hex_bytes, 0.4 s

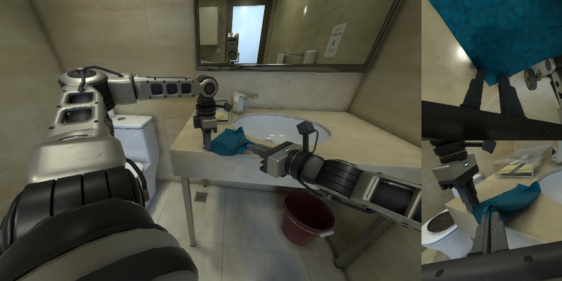R 127 238 368, -55 18 82, 83 0 56, 2. L -15 288 465, 0 100 0, 23 0 -97, 23. Camera 1105, 0 51 86, 100 0 0

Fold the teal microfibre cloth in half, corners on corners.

8368097FA800800800FF38008038487EF801807D25
